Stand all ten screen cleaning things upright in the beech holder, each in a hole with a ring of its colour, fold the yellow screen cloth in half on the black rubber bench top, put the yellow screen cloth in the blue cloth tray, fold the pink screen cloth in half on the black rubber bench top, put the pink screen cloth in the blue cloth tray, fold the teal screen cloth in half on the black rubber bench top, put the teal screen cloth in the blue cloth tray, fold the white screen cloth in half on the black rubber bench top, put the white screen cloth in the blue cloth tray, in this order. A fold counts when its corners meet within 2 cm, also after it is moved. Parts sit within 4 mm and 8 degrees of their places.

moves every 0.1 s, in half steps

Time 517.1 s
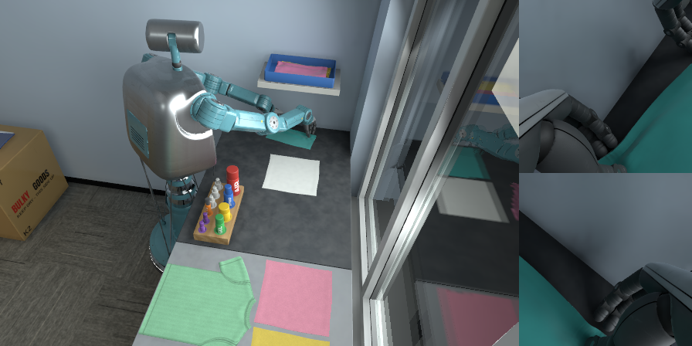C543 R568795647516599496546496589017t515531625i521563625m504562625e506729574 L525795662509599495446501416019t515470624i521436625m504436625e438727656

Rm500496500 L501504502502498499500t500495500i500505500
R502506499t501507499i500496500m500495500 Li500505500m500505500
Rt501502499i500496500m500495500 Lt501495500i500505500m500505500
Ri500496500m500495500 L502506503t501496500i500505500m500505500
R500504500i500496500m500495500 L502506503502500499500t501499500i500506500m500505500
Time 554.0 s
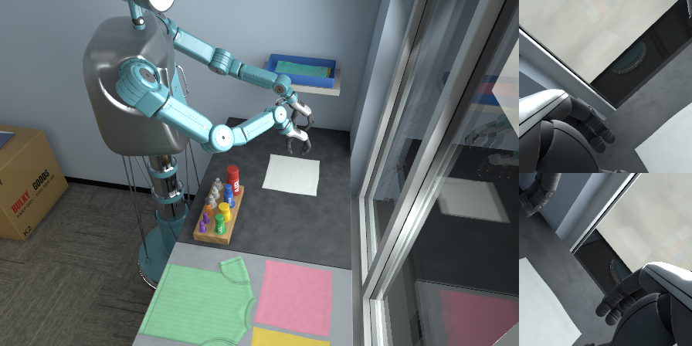C543 R538746547499600500600501505034t515522624i521571626m504571625e461691494 L546746592499600500401499515033t515477624i521428625m504429625e456680616

R500540500e497550502 L501538502e499548503
R500542500e498550504 L500542500e501548502
R500540500e498548504 L500542500e499548503
R500538500e499548503 L500540500e499548503
R500542500e499548503 L500542500e499550503
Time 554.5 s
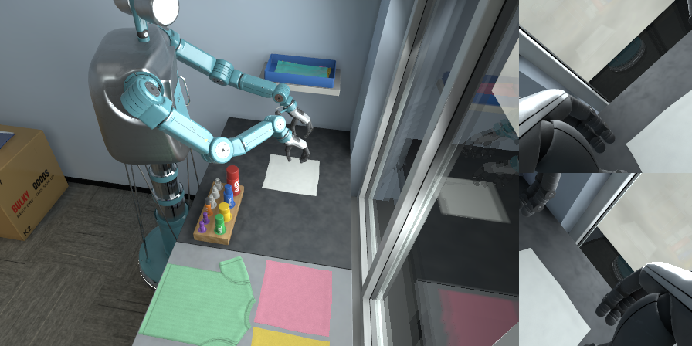C543 R538756547499600500600501506034t515522624i521571626m504571625e460704495 L546756592499600500401499515033t515477624i521428625m504429625e455693617

R500542500e499550503 L500540500e500550504
R500542500e498550504 L500540500e500550504
R500538500e499548503 L500538500e500550504
R500538500e499548503 L500540500e499550503
R500540500e498550504 L500542500e501550502
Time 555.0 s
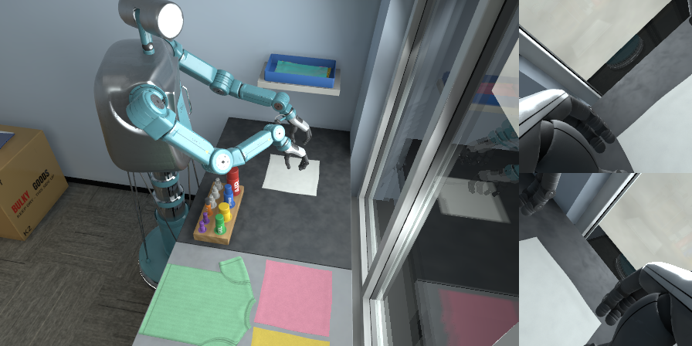C543 R538767547499600500600501505034t515522624i521571626m504571625e460717496 L546767592499600500401499515033t515477624i521428625m504429625e455706618

R498540501e498550504 L500540500e499552503
R500540500e498552504 L500538500e499552503
R500540500e497552507 L500538500e499552503
R500538500e497552507 L500538500e499552503
R500530500e497552507 L500532500e499554503
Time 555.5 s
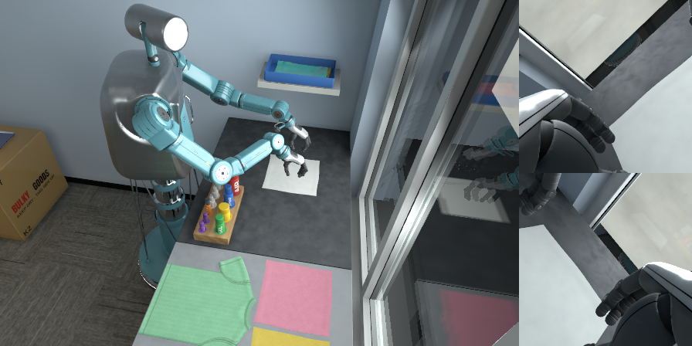C543 R538777547499600500600501506034t515522624i521571626m504571625e458730497 L546777592499600500401499515033t515477624i521428625m504429625e455720619

R500520500e497544507 L500520500e499546503
Re495526508 Le498526501
hold
hold
hold
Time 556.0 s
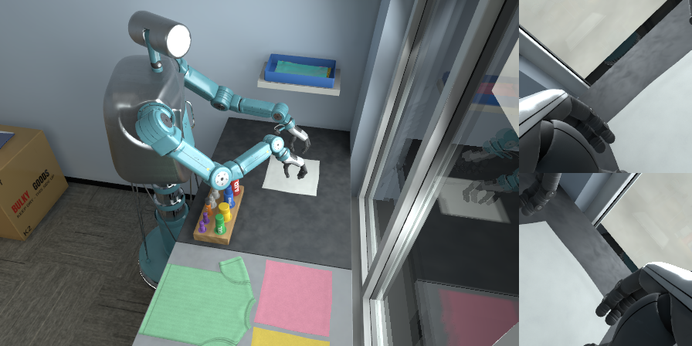C543 R537780547499600500600501506034t515522624i521571626m504571625e458736498 L546780592499600500401499515033t515477624i521428625m504429625e455726619

hold
hold
hold
Re516490480
Re528480466
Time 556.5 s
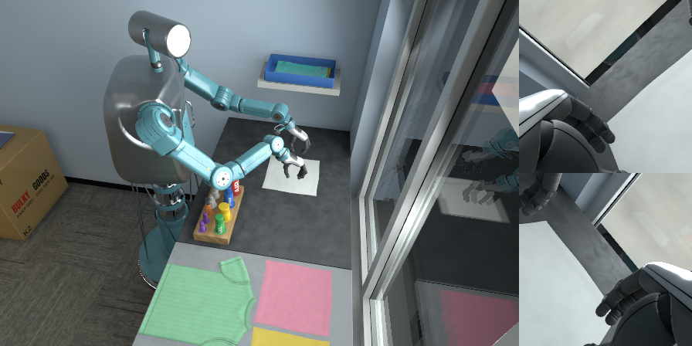C543 R538780547499600500600501506034t515522624i521571626m504571625e459735497 L546780592499600500401499515033t515477624i521428625m504429625e455726619

Re530476462
Re531474466
Re530470469
Re529470475
hold
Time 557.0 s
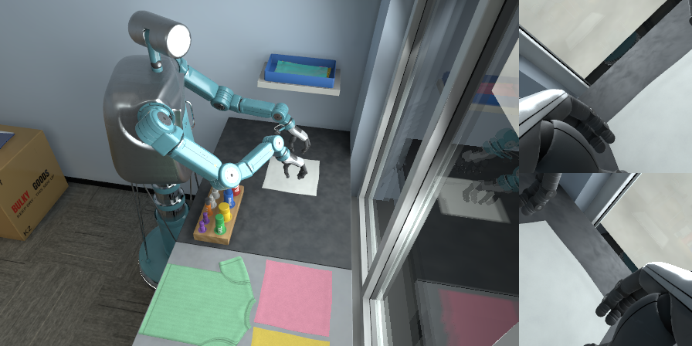C543 R538780547499600500600501505034t515522624i521571626m504571625e467728489 L546780592499600500401499515033t515477624i521428625m504429625e455726619

hold
hold
hold
R500504500 L500502500
R500506500 L500506500
R500510500 L500512500
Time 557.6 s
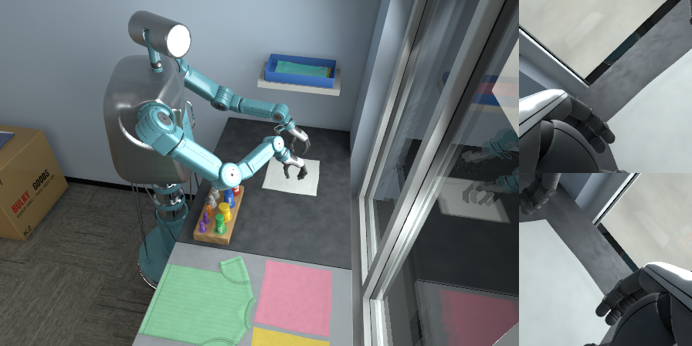C543 R538781547499600500600501505034t515522624i521571626m504571625e467728488 L546781592499600500401499515033t515477624i521428625m504429625e455726619

R500516500 L500516500
R500522500 L499522498
R500528500 L499526498
R498532501 L500532500
R500534500 L500534500
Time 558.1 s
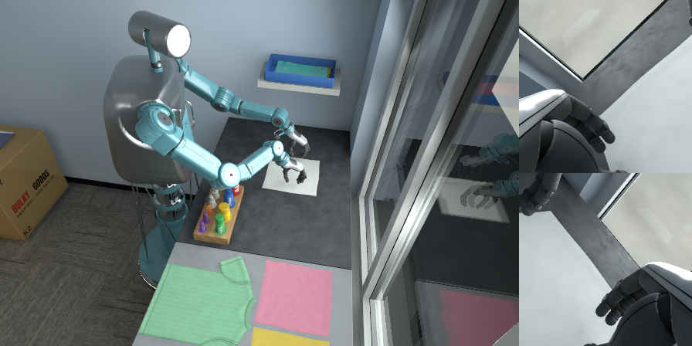C543 R537787547499600500600501506034t515522624i521571626m504571625e466729490 L546787592499600500401499515033t515477624i521428625m504429625e455726617

R500532500 L500532500
R500528500 L500530500502502499500
R500524500 L500524500
R500520500 L500518500
R500514500501498502500 L500512500
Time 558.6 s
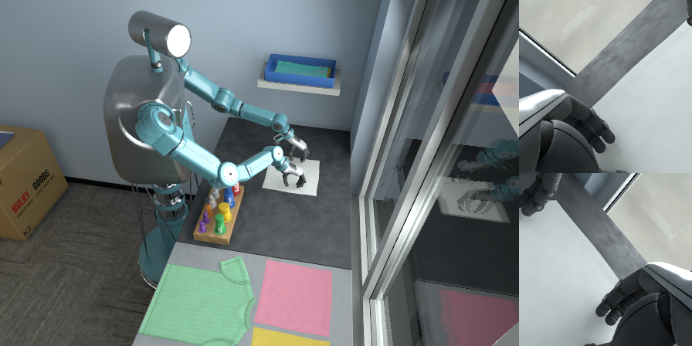C543 R538794547499600500600501506034t515522624i521571626m504571625e465730492 L546794592499600501401499516033t515477624i521428625m504429625e456726614

R500508500 L500508500
R500502500500500500500
hold
hold
hold
R500502500 L500502500
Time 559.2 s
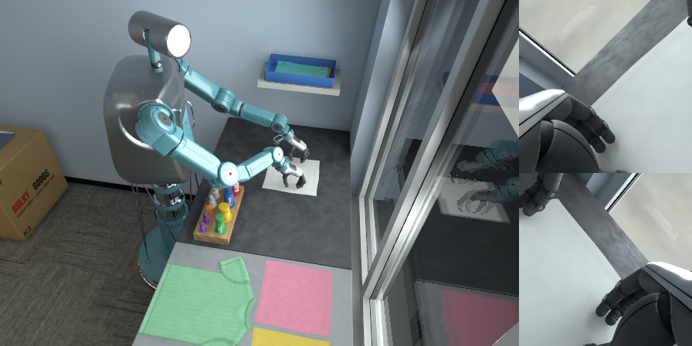C543 R538794547498600500600502506034t515522624i521571626m504571625e465730492 L546794592499600500401499516033t515477624i521428625m504429625e456725614

R500504500 L500504500
R500504500 L500504500
R500506500 L500504500
R500506500 L500506500
R500506500 L500508500
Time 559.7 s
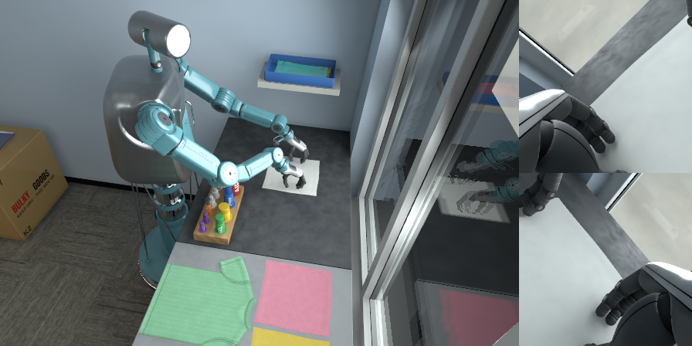C543 R538795547499600500600501506034t515522624i521571625m504571625e465730493 L546795592499600501401499516033t515477624i521429625m504429625e456725613

hold
L498506501499500503500m500498500
Li500499501
Lm501498501
Ri501501500
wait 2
R498506501 L496508500
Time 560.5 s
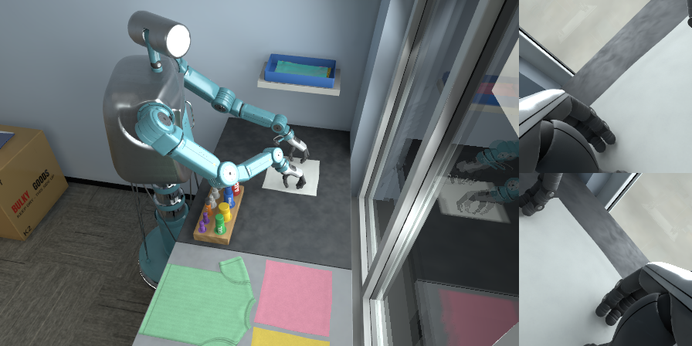C543 R538795547499600500600501506034t515522624i521571625m504571625e465730493 L546795592499600500401499516033t515478624i521430625m505429625e457725613

R494506502 L491508501i500498500
R489506502m500500501 L488508503
R488506503 L486508504m500499500
R486506504 L485508502m500501500
R486506504i500499500 L485508502
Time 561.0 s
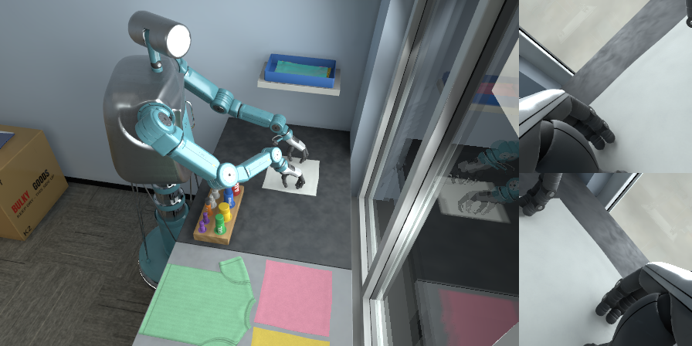C543 R536795547500600500600500506036t515522624i522572625m504574626e464731492 L545795592500600500401500516036t515478624i521428625m504424626e454727615

R486506504 L486508504i500501500m500505500
R485508502m500496499 L484508505m500506499
R485506502m500495499 L484510505m499507499
R487506501m500494499 L484510505m499507499
R488506500 L486508504m500507499
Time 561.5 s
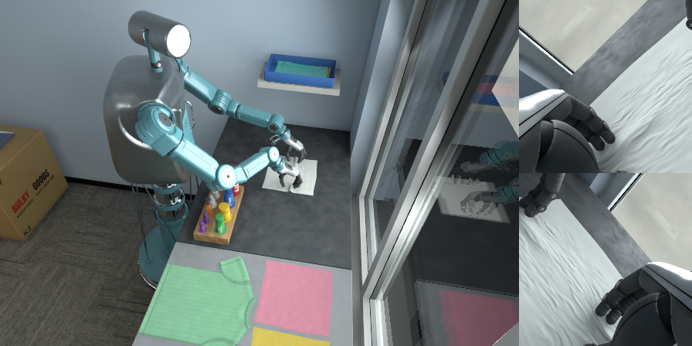C543 R534795548499600500600501506035t515522624i522572625m504573626e463733491 L543795592500600500401500516035t515478624i521429625m504426626e451730617

R487506501m500495499 L484508505m500507499
R487508501 L484508505
R487508501i499498500 L486508504
R487508501m500501500 L487510506i500504499
R485508502i500495499m500503500 L486510504m501500500
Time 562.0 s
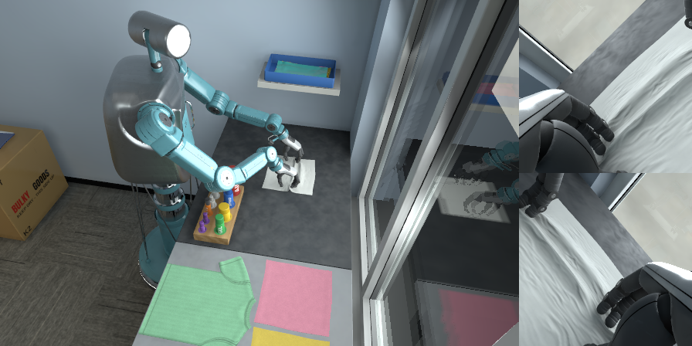C543 R531795548500600500600500506035t515522624i521575626m504568625e461734490 L540795593500600500401500516034t515478624i521425626m504432625e449732619

R487508501i500494499 L486508504i500506499m501499500
Ri500493499 L490508504m501498500
Ri500493499 Li500504500
Ri500492499 Lm500499500
Rt500503499i500496499 L495508503
R496506500t500506499i500496499m500499500
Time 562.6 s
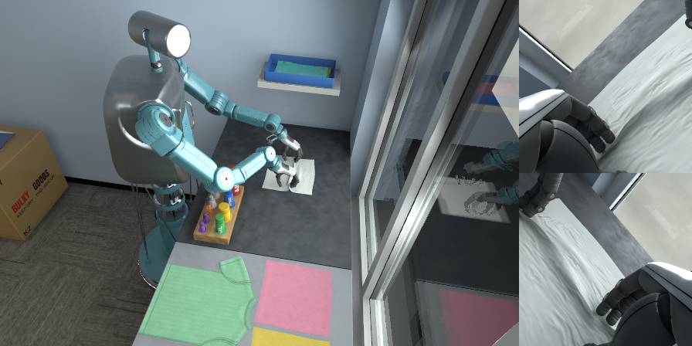C543 R530795548499600500600501506034t515523624i521573625m504571625e461734490 L539795593500600500401500516033t515478624i521429625m505430625e448733620

Ri500497499 Lm499499501
hold
Ri500497500m500498500
Ri500499500 Lm500498500
Rt500499500 Li500502500
R497504499t500494501i500501501m500500501
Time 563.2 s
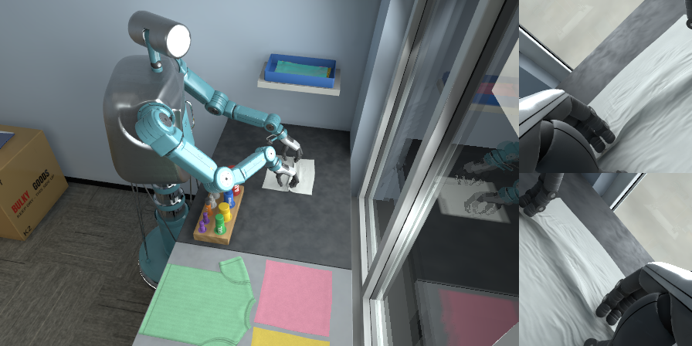C543 R530795548499600500600501506028t515528623i521570625m504572625e461734490 L539795593500600500401500516033t515478624i521429625m504429625e448733620

R497502499500500500500 L497506502501500502500
R497500499 Lm500499501
Rm501499500 L497506502
hold
R500500500 L500500500500500500500m500500501
Rm500498500 Li500501500m501500500
Lm500500499
Li500498500m500500499
Rm500499499
hold
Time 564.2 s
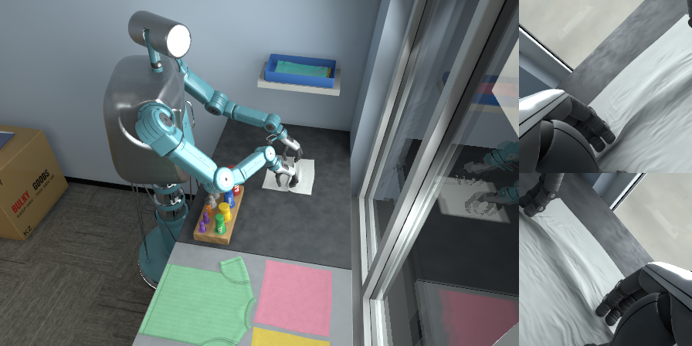C543 R530795548499600500600501506034t515522624i521571626m504570625e461734490 L539795593500600500401500516033t515478624i521429625m504429625e447733620

hold
R503500501t500505500i500494500m500495500 L502500499t500496500i500505500m500504500
R504500500m500496501 L504500500
R506500498i500494500m500496501 Lt500496500i500505500
R506500498t500504500i500493500m500495500 L504500500t500496500i500505500m500504500
R506500498t500504500i500494500m500494500 L504500500i500505500m500504500
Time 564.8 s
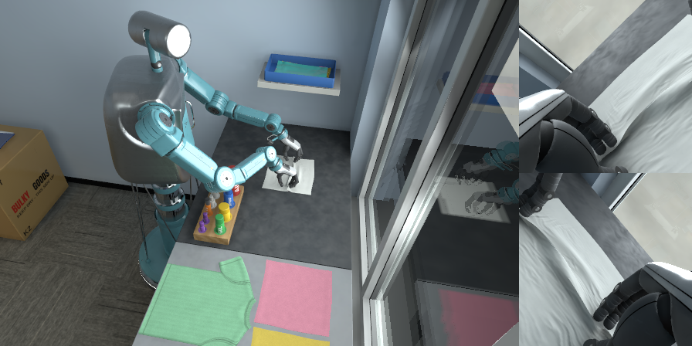C543 R531795548499600500600501506021t515528624i521563626m504565626e461734490 L540795593500600500401500516023t515473624i521435626m504434625e448733620

R506500498t500504500i500493500m500494500 L504500500t500496500i500506500m500504500
R504500500t500504500i500493500m500495500 Lt500496500i500506500m500504500
R504502500t500504500i500493499m500494499 L504502500i500506500m500504500
R506502498t500504500i500493499m500494499 Lt500496500i500506499m500504500
R506500498t500504500i500493499m500495500 L503502498t500496500i500506499m500504500
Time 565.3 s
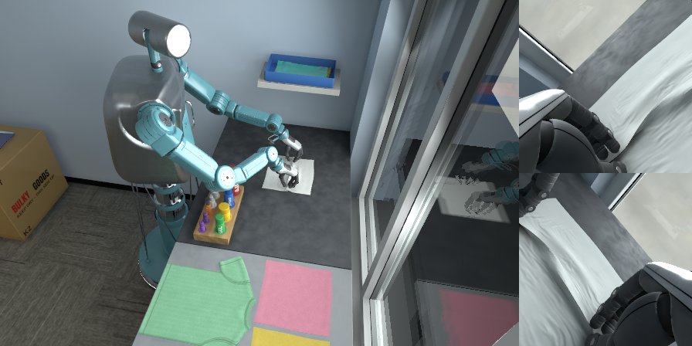C543 R532795548499600500600501506006t516534624i521553625m504556625e462733491 L541795593500600500401500516011t516468624i521443626m504440625e449732619

R506500498t500505500m500495500 L502502499i500506499m500504500
R504500500t500505500i500495499m500495500 L503500501t499496500i500505500m500504500
Rt500505500i500496499m500495500 L503500501t500495500i500504500m500504500
R502500499t499506500m500495500 Li500505500m500504500
Rt499503499i500497499 Lt500495500i500505499m500504500
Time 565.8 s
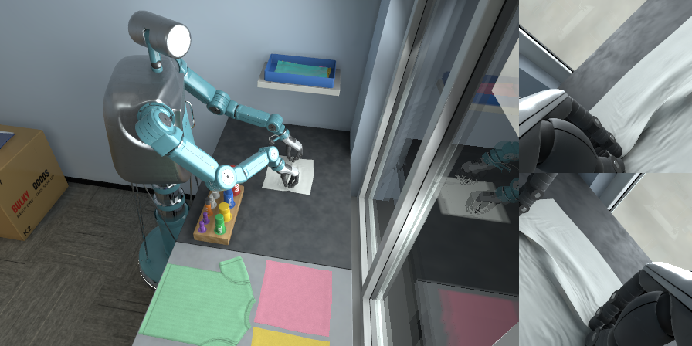C543 R533795548499600500600501506000t516536626i521551626m504551626e462733491 L541795593500600500401500516001t515463625i521449626m504445625e450731618

Rt500514496i499491497m500495498 Lt500495500i500505499m500505500
Rt502525490i498484493m500491495 Lt500494500m500505500
Rt503532486i497479490m501489493 Lt500493500m500505500
Lt500492499m500506499
Lt500494499i499503499m500502499
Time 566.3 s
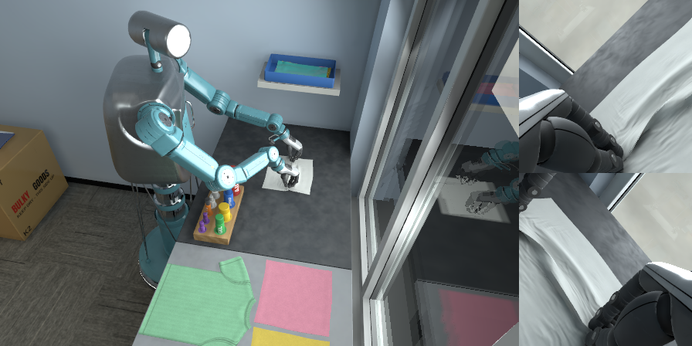C543 R533795548499600500600501506000t516536625i521550626m508550626e462733491 L541795593500600500401500516000t514459626i522450626m504450626e450731618

Rm498490494 Lt502486495i498510496m500505497
Lt503477490i497516493m501507496
Lt504471486i497520490m501510495
Lm501508496
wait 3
L499498498
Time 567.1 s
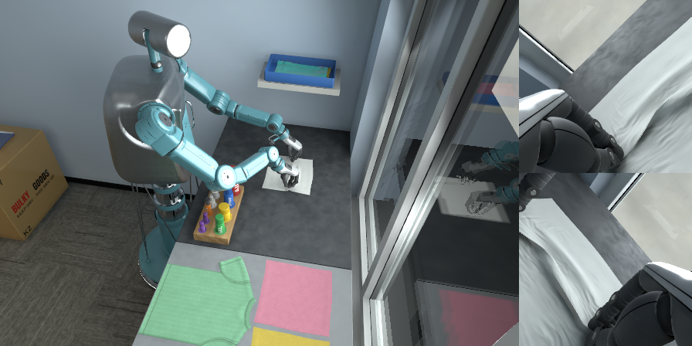C543 R533795548499600500600501506000t516536625i522550625m506550625e462733491 L541795593500600500401500516000t514455624i522452625m505452625e450731618

L499494498
L500490500
L498490501
L498490501
L498492501
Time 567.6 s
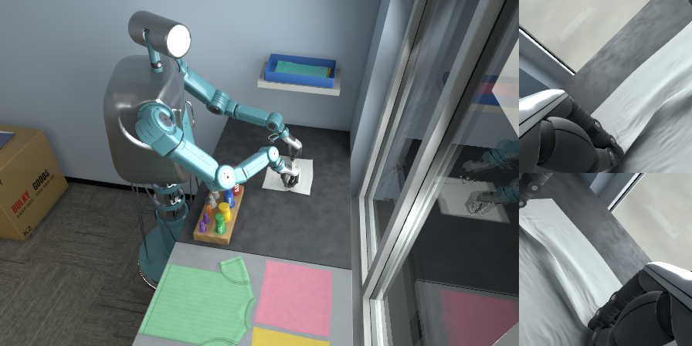C543 R533795548499600500600501506000t516536625i522550625m506550625e462733491 L541793593500600500401500516000t514455624i522452625m505452625e449732619

L500494500
hold
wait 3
Lt501502500i500497501m498497501
Lt500503500
Li500497501m498497501
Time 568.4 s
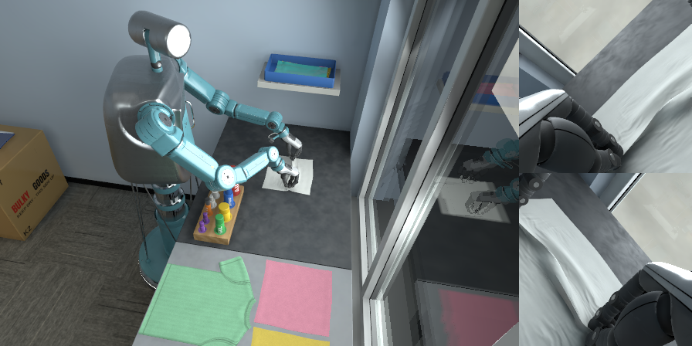C543 R533795548499600500600501506000t516536625i522550625m506550625e462733491 L541792593500600500401500516000t514457624i522449626m504450625e449732620

Lt500500499i500500499
Lt501498499i500501499m499500500
Lt501497499i500502499m500501500
Lt501496499m500501499
L498500501t501500500i500499500m500498500
L498500501501500497500t501510500i501490501m500491500
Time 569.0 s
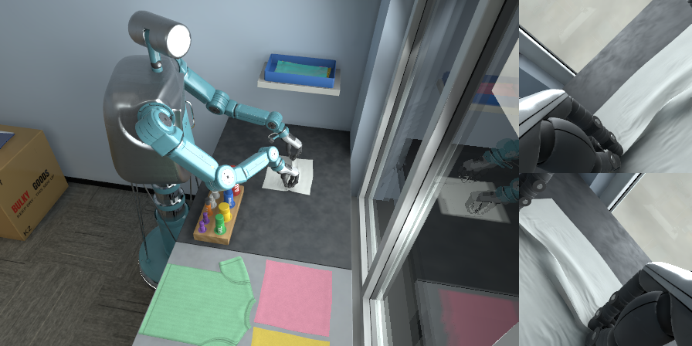C543 R533795548499600500600501506000t516536625i522550625m506550625e462733491 L540792593500600500401500516000t514457624i522448626m503449625e449732620

L498500504t501517500i501485501m500487500
L498500504500498496500t500518500i500484500m501484500
L498498501t500513500i499489499
Lt500506500
Lt501502501i498498500
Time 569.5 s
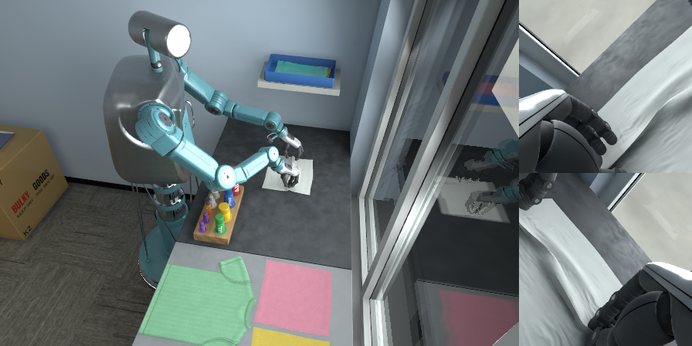C543 R533795548499600500600501506000t516536625i522550625m506550625e462733491 L540792593503600500401503515029t514476624i522431625m504431626e447733621

hold
L500502500i499500500
L500506500
L500508500
L500510500
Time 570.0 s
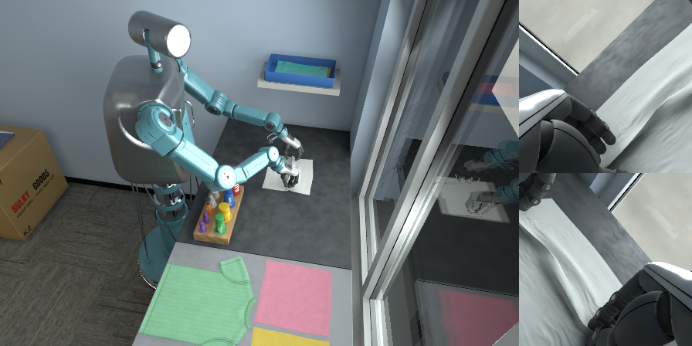C543 R533795548499600500600501506000t516536625i522550625m506550625e462733491 L540793594503600500401503515030t515476625i521431625m504431626e447733620

L500508500
L500506500
hold
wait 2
L502502499
L502504499
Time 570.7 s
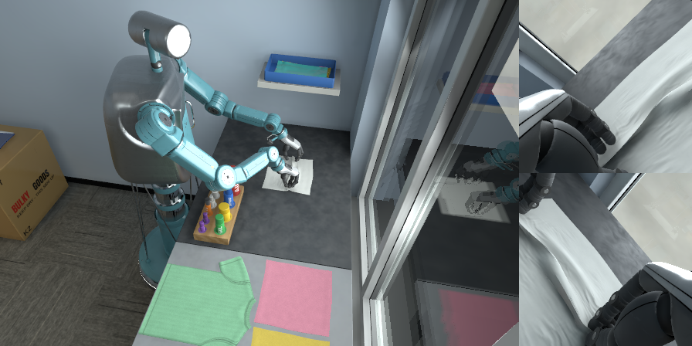C543 R533795548499600500600501506000t516536625i522550625m506550625e462733491 L540794593502600500401502515030t515476625i521431625m504431626e448733620

L500506500
L500506500
L500506500
L500506500
hold
Lt501499500
Lt501498499
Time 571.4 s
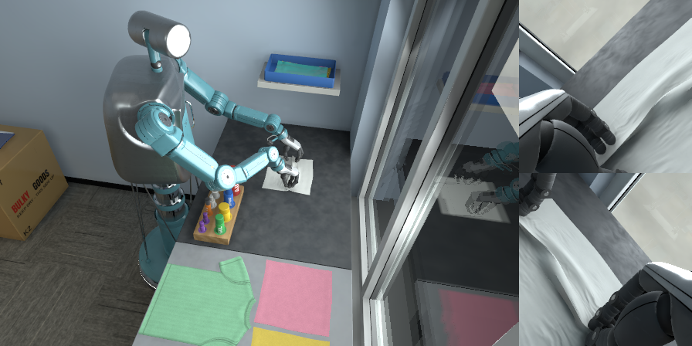C543 R533795548499600500600501506000t516536625i522550625m506550625e462733491 L540795593502600500401502515031t515477624i521431625m504431626e448733619

hold
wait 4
L500506500499500503500t501497500
hold
L500504500
L498504501501500502500
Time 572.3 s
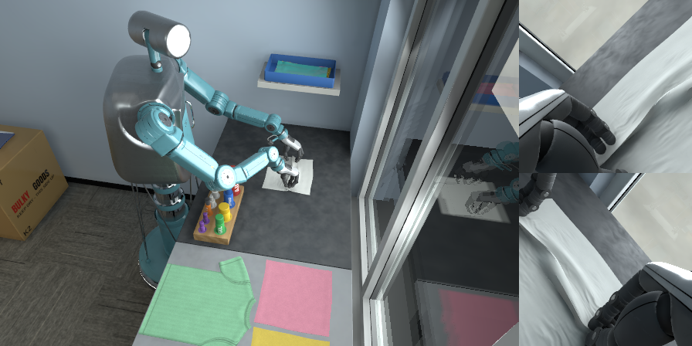C543 R533795548499600500600501506000t516536625i522550625m506550625e462733491 L540795593501600500401501515030t515476624i521431625m504431625e448732619

Lt501497500
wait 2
Lt501499500
Lt501500500
hold
Lm501499500
Lt500501500
L500506500t500496500i500505500m500504500
L503506501
L504506500i500505500m499505500
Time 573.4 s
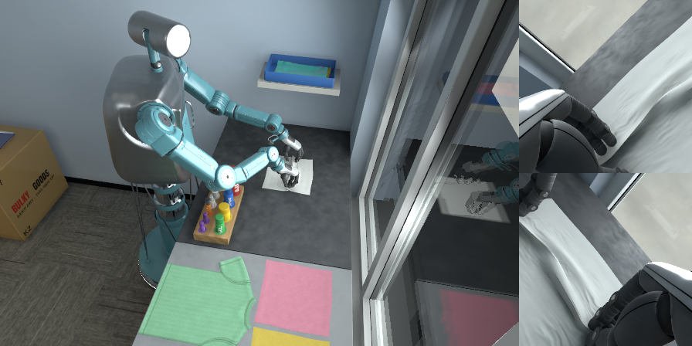C543 R533795548499600500600501506000t516536625i522550625m506550625e462733491 L541795593501600500401501515026t515475625i521434626m504434625e449732619

L506506498t500494500i500506500m500505500
L509506499499500498500t500497499i500505500m500505500
L509506499i500506500m500505500
L509506499i500506500m500505500
L509504499t500495499i500506500m500505500
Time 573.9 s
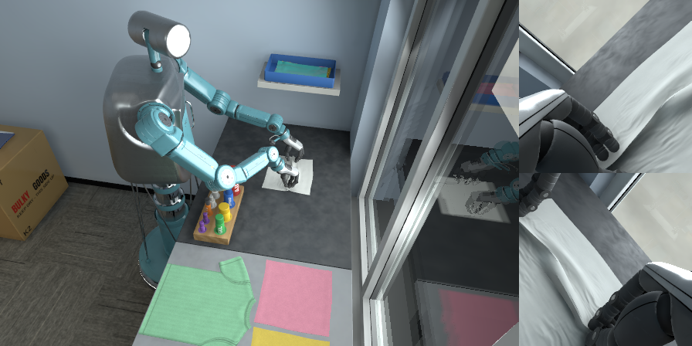C543 R533795548499600500600501506000t516536625i522550625m506550625e462733491 L542795593501600500401501515020t515477625i521442626m504441625e451731618

L509504499i500506500m500505500
L508504497t500498500i500506500m500505500
L506504498i500506500m500505500
L504504500i500506499m500505500
Li500505498m500505500
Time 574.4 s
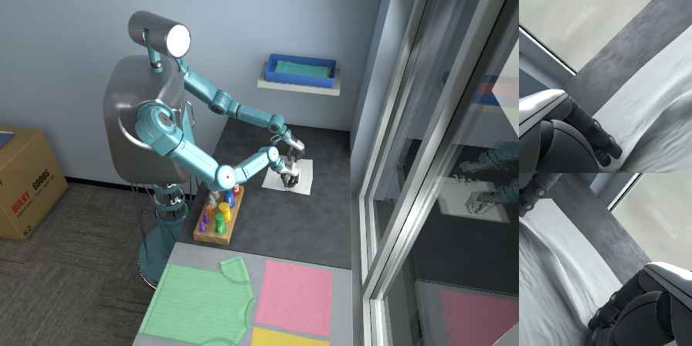C543 R533795548499600500600501506000t516536625i522550625m506550625e462733491 L544795593501600500401501515013t515478625i521451625m504448626e452729616

Li500504499m500505500
Lt501490498m500501499
Lt502479496i499508497m500503498
Lt503470491i498515493m501506496
L500504500t503471490i498516492m501508496
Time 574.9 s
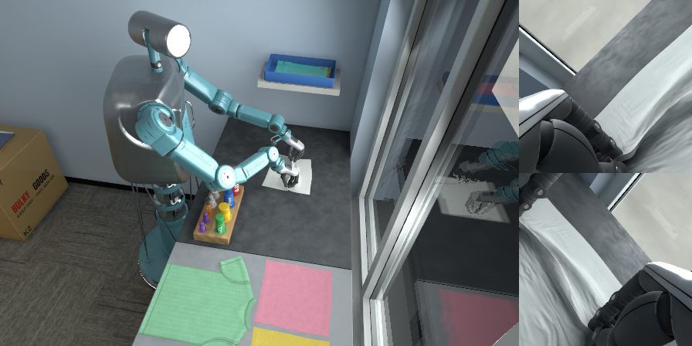C543 R533795548499600500600501506000t516536625i522550625m506550625e462733491 L544795593502600500401502515000t516468624i521454624m505453624e452729616

L500504500t502474490i498517491m501508496
Lt502474490
hold
Lt502474490
hold
Lm499506497
R500500500 L498504501500500500500
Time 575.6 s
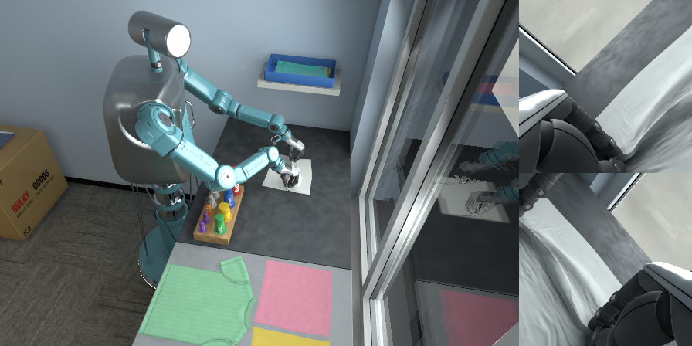C543 R533795548499600500600501506000t516536625i522550625m506550625e462733491 L544795593502600500401502515000t516467624i521453624m506455623e452729616

R498498501 L496502500
R496494500501500497500 L494498502t502474490m500506497
R493488500 L489492502501500497500
R487484499501500497500 L486484500t503474490m501506497
R485480498500500496500 L483480499499500498500t503474490m502506497
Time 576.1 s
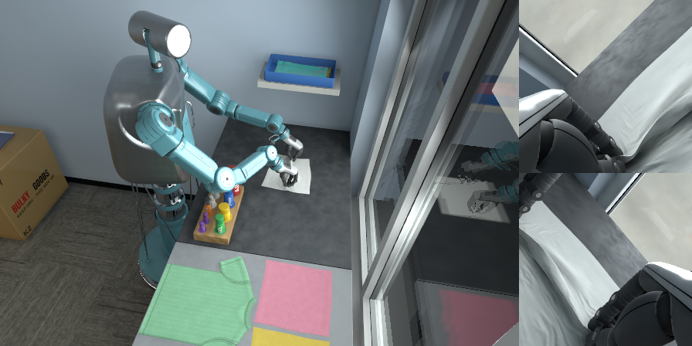C543 R532793548501600500600499506000t516536625i522550625m506550625e461734489 L543794593503600500401503515000t515466624i521453625m503456623e449732619

R483476499500500496500 L483474499499500498500
R483470499500500496500 L478470499500498496500m500507496
R477466498500500496500 L476466499500498496500
R475464497500500493500 L471464499500498496500m498507496
R473462498501498494500 L468462499500498496500
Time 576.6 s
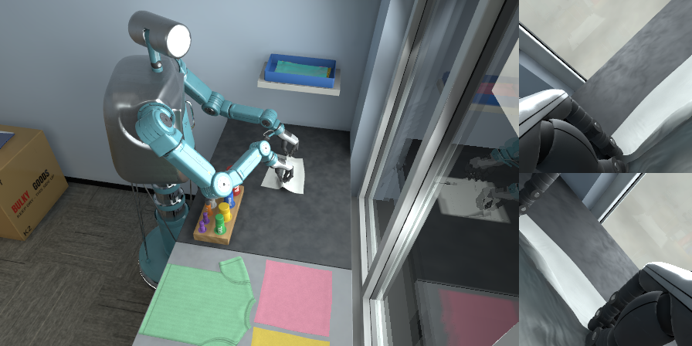C543 R526785547506600500600494506000t516536625i522550625m506550625e459735483 L536785592507600499401507514000t516466624i521453625m507455624e442736624

R473464498500498496500 L467464500500498496500
R473464498500498496500 L466464498498498497500
R472464497500498496500e498498478 L464464499498498497500
R472464497501498497500 L464464499501498497500
R475466497501498497500 L464466499501498497500
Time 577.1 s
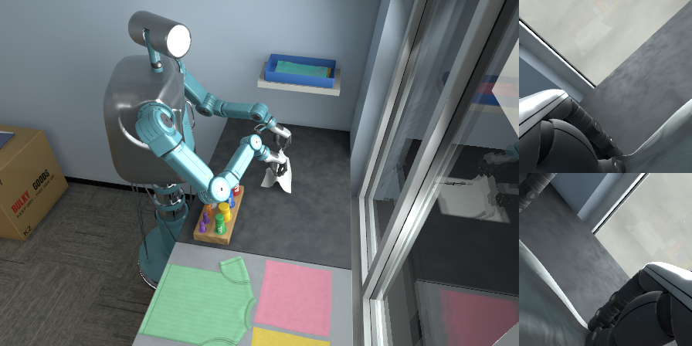C543 R519775546511599501599489508000t516536625i522550625m506550625e457736478 L527775592510599499401511512000t515466624i521453625m506455624e434740628

R473466498501498497500 L464464499501496497500
R472464497 L464464499498496497500
R472466497499498498500 L464466499
R473470498500498496500 L464470499501498497500
R471476499 L464476499501496497500
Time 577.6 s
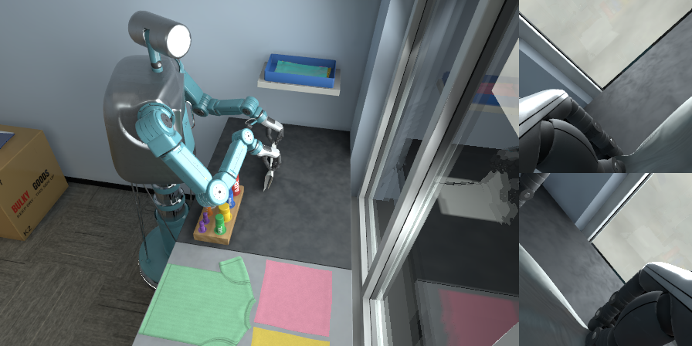C543 R512766545514599502599486510000t516536625i522550625m506550625e456736474 L518766591514599499401514509000t515466624i521453625m506455624e428743631

R470484498 L463484497
R473490498 L467490500
R476494499500498500500 L471494499
R480498498 L477496498500498500500
R485498498 L482498497
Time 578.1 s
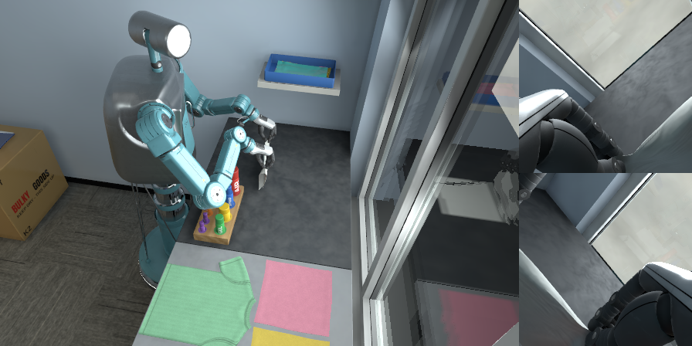C543 R506763545514599502598486511000t516536625i522550625m506550625e453737473 L510763591515599499401515507000t515466624i521453625m506455624e422745632

R490498499 L487500499
R493498500 L493500500
L496500500
hold
hold
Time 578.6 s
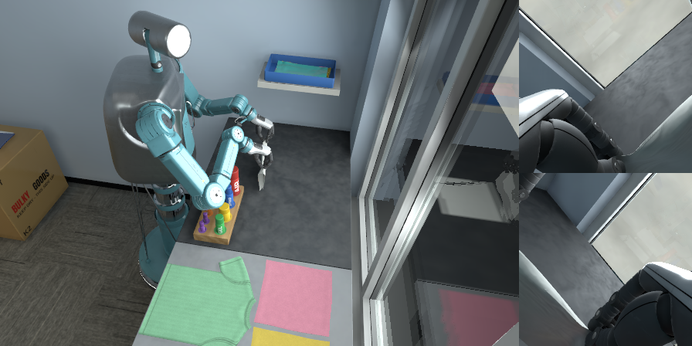C543 R504763544514599502598486511000t516536625i522550625m506550625e453738472 L507763590515599499401515507000t515466624i521453625m506455624e421745632

hold
hold
hold
hold
hold
